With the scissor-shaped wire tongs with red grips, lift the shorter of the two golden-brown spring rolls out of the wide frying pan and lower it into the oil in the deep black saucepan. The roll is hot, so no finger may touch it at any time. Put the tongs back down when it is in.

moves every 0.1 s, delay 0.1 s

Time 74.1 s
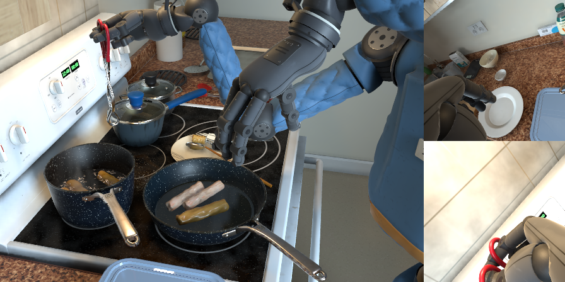C531 R440574481423526441443516581000t517544621i524554623m506545564r486543556e528627489 L514576383500600500585500553096t517513622i529394623m506393625r482393621e598543350

R503496506499475500500t501508497e499492530
R502496506499475500500i499491496e497489526
R503496504500475500500t501506498i499492497
R506497501503475498500i500493497
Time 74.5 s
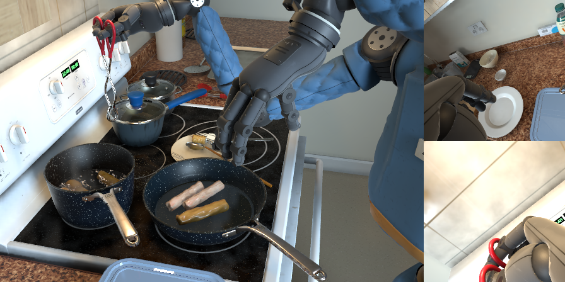C531 R441573483451525416417516553000t517544621i524554623m506545564r486543556e528624500 L514576383500600500585500553096t517513622i529394623m506393625r482393621e598543350

R510497498507477497500t502505498
R515497494511480497500t502504499i500494498
R518498490515482497500
R520499488518483497500t501504499
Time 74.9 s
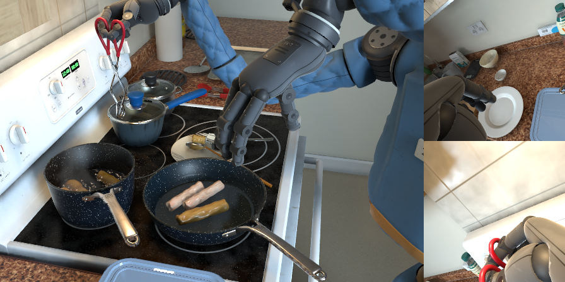C531 R446573481483538409404515525000t517544622i524554623m506545564r486543556e525615507 L514576383500600500585500553096t517513622i529394623m506393625r482393621e598543350

R520500488519483498500t501504499i500495498
R520501489519484499500t501502500i500496499e497480511
R519504492518483501500t501501500i500497499e501481518
R517509498516481502500t501500500i500499500m500500501r500500501e505483523
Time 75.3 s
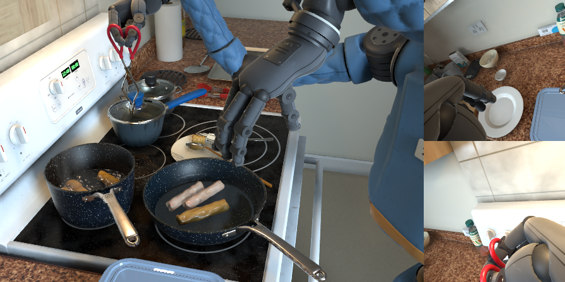C531 R455575476506564423401513504000t517543623i524555624m506545564r486543556e523606512 L514576383500600500585500553096t517513622i529394623m506393625r482393621e598543350

R516513504514481503500t500499500m500500502r500499502e507486525
R514517509513480504500i500501500m500499503r500499503e508488524
R513519511512479504500t500499500m500499504r500499503e508489521
R513519512511479505500t500499500i500501500m500499504r500499503e507493515
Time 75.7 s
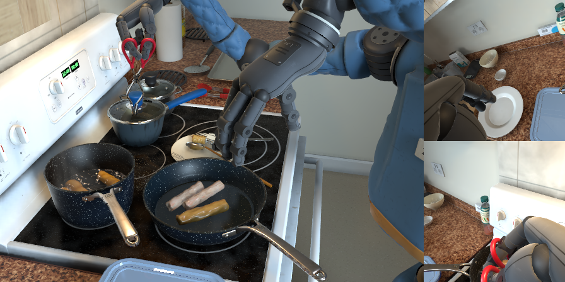C531 R462583480523579444404511476000t517542623i524556624m506544566r487542559e526600523 L514576383500600500585500553096t517513622i529394623m506393625r482393621e598543350

R513519511511479507500m500500504r500499503e506497511
R513520511511479508500t500501500i500498500m500500502e508496514
R514520512510479508500t501503499i500496499m500501500e509498514
R515520512509479509500m500500498r500501499
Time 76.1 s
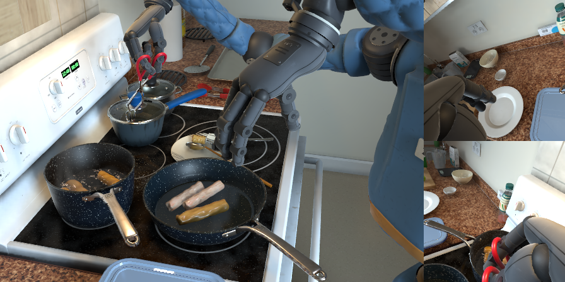C531 R467593486529590467415508447000t517541623i524556625m506544570r487541562e530597531 L514576383500600500585500553096t517513622i529394623m506393625r482393621e598543350

R514521511509479510500t500502499i500499499r500501498
R512522512508479511500t499500500
R510525513507480511500i500501500r500499500
R505531513505481511500t501502500i500498500m500500501
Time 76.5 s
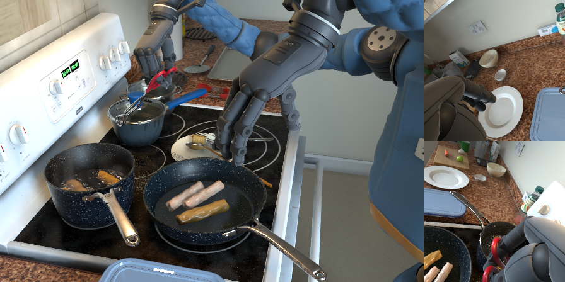C531 R472604492521597487436504424000t517541623i524555624m506544568r487542560e535599537 L514576383500600500585500553096t517513622i529394623m506393625r482393621e598543350

R500533512504482510500t502505499i500495499m500500499r500500499
R498533511504484509500t501504499i500496499m500501498r500501498
R497529509503487508500t500501499i500499499
R497524507502490506500
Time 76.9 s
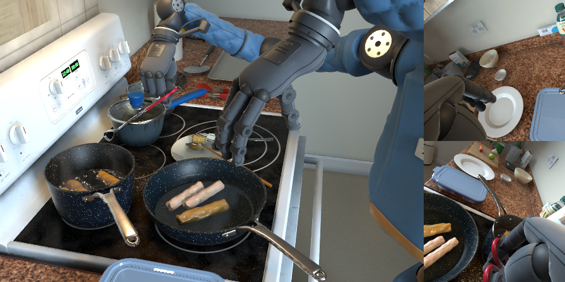C531 R471620498509600498457502410000t517542623i524555624m506544567r487542559e539604540 L514576383500600500585500553096t517513622i529394623m506393625r482393621e598543350

R498516505501493504500t500499500i500501500m500500501r500500501
R500507503t500501500m500499502r500499502
R502500501500499501500t501504499i500496499
Rm500500499r500500499
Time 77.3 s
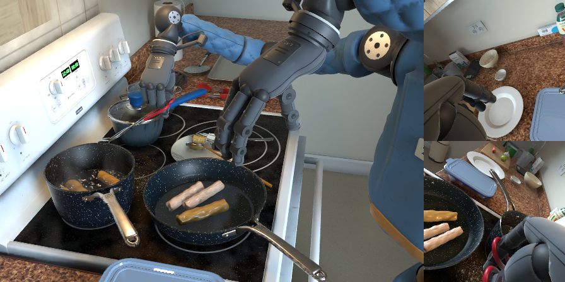C531 R469626500504600499465501406000t517541623i524556624m506544568r487541561e540607540 L514576383500600500585500553096t517513622i529394623m506393625r482393621e598543350

Rt501503499i500497499m500501498
Rt500501500i500499500
R502501500t499500500i500501500
R501508501500499501500t499499500m500499502r500500502
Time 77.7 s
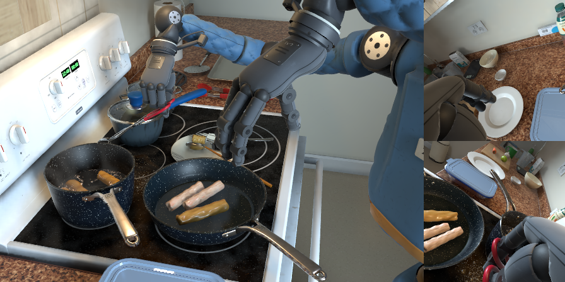C531 R469626500504600499465501406000t517542623i524555624m506545567r487541559e541607540 L514576383500600500585500553096t517513622i529394623m506393625r482393621e598543350

R500516501501498502500i500501500m500499503
R499520501501498502500m500499504r500499503
R498523502500497502500t501501500i500499500
R498526503500497503500t501503499i500497499m500500501
